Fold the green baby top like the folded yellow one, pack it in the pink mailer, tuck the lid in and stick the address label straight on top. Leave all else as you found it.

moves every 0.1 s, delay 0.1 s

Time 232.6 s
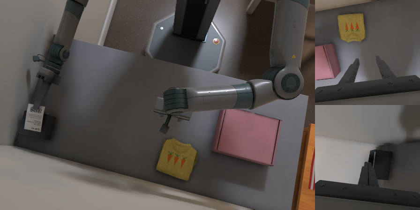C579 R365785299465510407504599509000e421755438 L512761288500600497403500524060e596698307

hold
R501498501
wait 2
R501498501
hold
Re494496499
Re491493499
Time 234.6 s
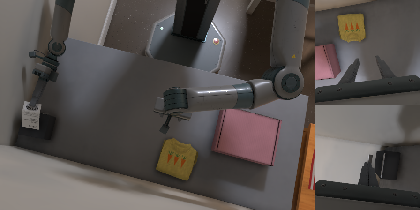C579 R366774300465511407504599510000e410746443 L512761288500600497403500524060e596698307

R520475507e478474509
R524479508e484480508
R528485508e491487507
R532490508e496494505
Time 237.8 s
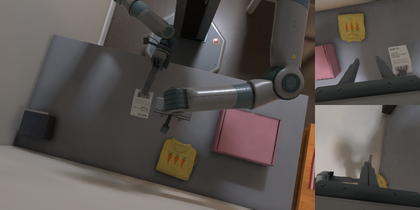C579 R486765312460510409504599510000e457774437 L512761288500600497403500524060e596698307

R505499501
hold
hold
hold
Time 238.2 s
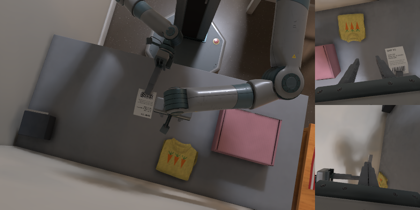C579 R488765312460510409504599510000e460775436 L512761288500600497403500524060e596698307

hold
R500500501
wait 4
B500502500
B500509500
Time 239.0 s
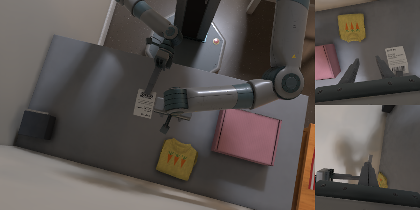C579 R488765312460510409504599510000e460775436 L512761288500600497403500524060e596698307

B500518500
R503499500 B500528500
B500537500
B500545500
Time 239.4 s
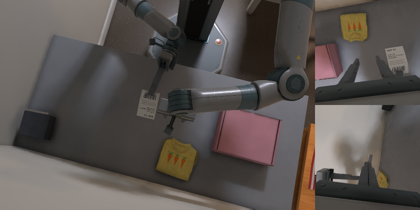C579 R493766311460510409504599510000e466775435 L517761287500600497403501524060e602698306

B501552499
B501558499
B501564499
B500568500
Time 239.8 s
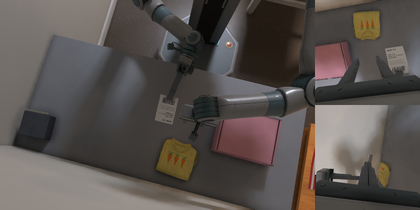C579 R513766305460510409504599510000e486775429 L538761281500600497403501524060e621698300

B500571500
B500573500
B501575500
B501574500
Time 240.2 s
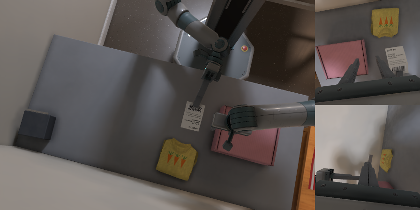C579 R541766298460510409504599510000e513775422 L566761274500600497403500524060e649698293

B501572500
B500569499
B500566499
B500560500
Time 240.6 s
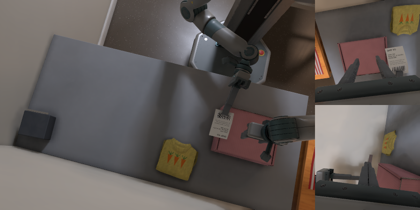C579 R570766290460510409504599510000e542775415 L594761266499600497403500525060e678698285

B500554500
B500547500
B501539500
B501530500
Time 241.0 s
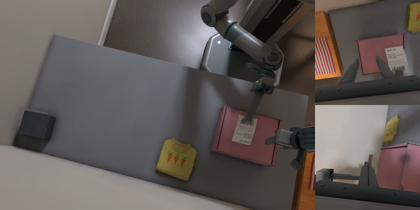C579 R592766285460510409504599510000e564775409 L617761261499600497403500525060e700698280

B500522500
B500513500
hold
hold
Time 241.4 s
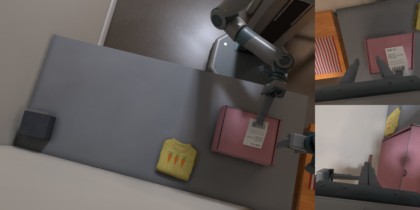C579 R602766282460510409504599510000e574775407 L626761258499600497403500525060e709698277

hold
hold
hold
hold
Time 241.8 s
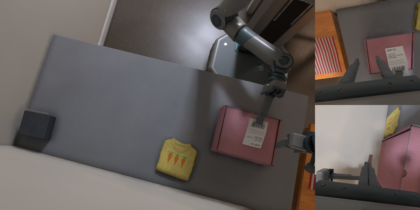C579 R601766282460510409504599510000e574775407 L625761258500600497403501525060e709698277

R500506500 L500498501
R499512499 L498498501
R498518499500501500500 L496497501
R499518499 L494498500
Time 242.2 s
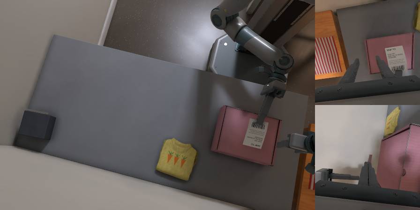C579 R601767282460510409504599510000e574775407 L626761258500600497403500525060e709698277

R500517499 L493498500
R500515500500501500500 L492499501500500500497
R500514500 L489500502
R500513500 L486501503501500500497
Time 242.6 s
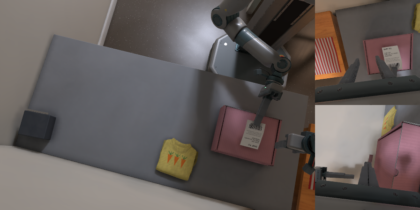C579 R601773281459510409504599509000e575775407 L623761258500600497403500525057e707698277

R500511500 L480502503
R500510500 L476504503501500500497
R500508500 L472506505
R500508501 L470508506501500500497
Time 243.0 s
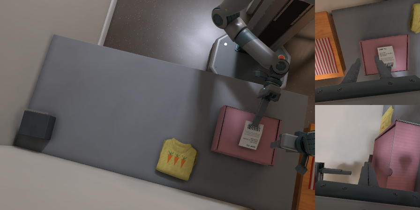C579 R601777281459510410504599509000e575775408 L617762258500600498403500525051e700698278

R501506501502500499500 L470509506
R501506502504500499500 L471510506501500500497
R501505502506500498500 L475510505
R501504503507500498500 L479510505
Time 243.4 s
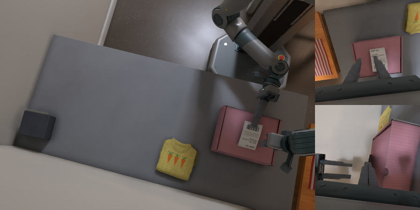C579 R601780281459512410505599511000e576775408 L607765260500600499403500525045e690699280

R501504503507500498500 L483510505500501501500
R502504503507500499500 L486511505
R502504502507500499500 L489512504
R502503502507500499500 L490512503500500500496
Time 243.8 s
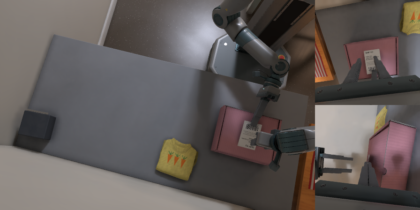C579 R601782281459520411507598519000e576775408 L600769261500600500403500525045e683700283

R501502502507500498500 L492514503
R501503502507500498500 L493515503
R501502502507500498500 L495516503
R501502502506500498500 L497515502
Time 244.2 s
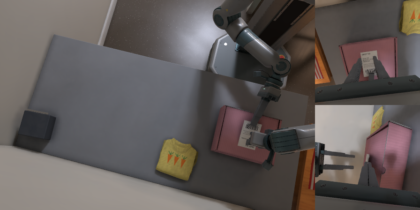C579 R601783282460528413509596527000e577775407 L597774262500600500403500525041e679703285

R501501502504500499500 L499510501
hold
hold
hold
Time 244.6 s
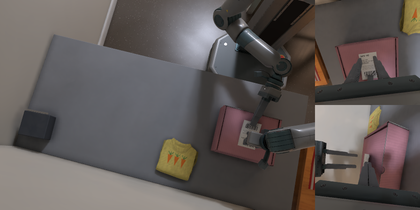C579 R601784282460534415510594532000e577775406 L596778262500600500403500525041e678705286

L501506502
L501514502
L501520502
L501521501
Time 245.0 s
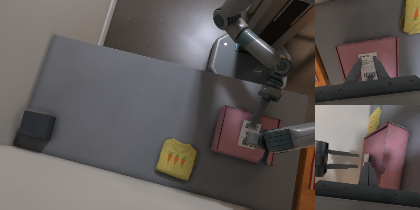C579 R601784282460534415510594532000e577775406 L596781263500600500403500525041e677706287

L501517501
L501514501
L501510501
L501507501
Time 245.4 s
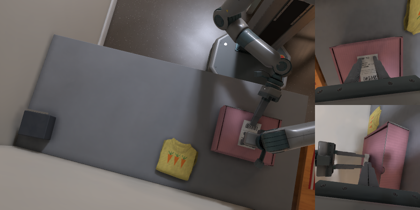C579 R601784282460534415510594532000e577775406 L596787263500600500403500525041e677709288

L501505501
L501504501
hold
hold
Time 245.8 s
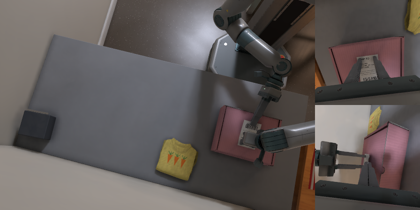C579 R601784282460534415510594532000e577775406 L596788263500600500403500525041e676710289

hold
R501498501500500500506
R501498500500500500508
hold
R501498501
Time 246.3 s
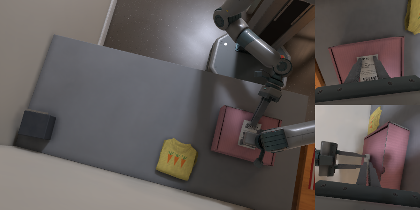C579 R601784282460534415510594532007e577775406 L596788263500600500403500525041e676710289

R501498502
R501498502
R502497504
R503497506
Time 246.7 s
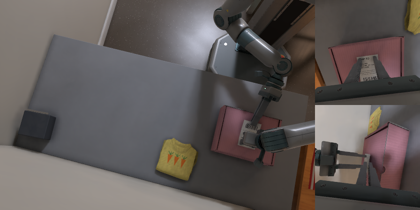C579 R601783283460534415510594532007e577775406 L596788263500600500403500525041e676710289

R504496509e499500503
R505496511e500500504
R506494514e501500506
R508493516500500500507
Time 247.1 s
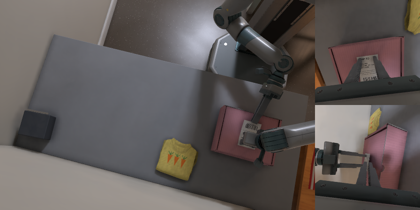C579 R602782285460534415510594532007e577775407 L596788263500600500403500525041e676710289

R509490519
R511487521500500500509
R512484524
R512482525500500500515
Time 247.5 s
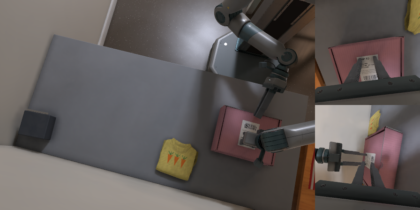C579 R605779292460534415510594533020e578776411 L596788263500600500403500525041e676710289

R512480524
R511480523500501500515
R510479521
R510479520500501500515
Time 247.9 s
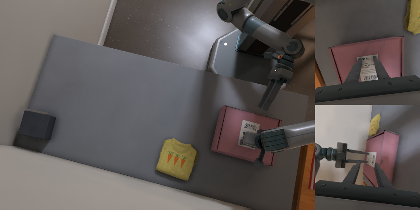C579 R609773300460534415510594533050e582776416 L596788263500600500403500525041e676710289

R509479518
R508479517500500500515
R508478516e508501502
R507478515
